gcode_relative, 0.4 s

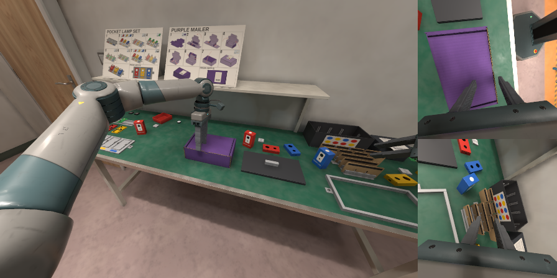R 691 -565 138, 65 14 -75, 71 -46 54, 38. L 658 152 91, -16 1 -99, -98 12 16, 64. Base. Camera 140 15 493, 81 16 -57, 19 -98 0

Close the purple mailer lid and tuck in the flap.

T1 G91 G1 X25.2 Y-91.4 Z-14.6 A-12.0 B-7.9 C4.3 S38.1
T2 G91 G1 X20.4 Y20.4 Z50.1 A-3.1 B-3.2 C0.5 S69.7
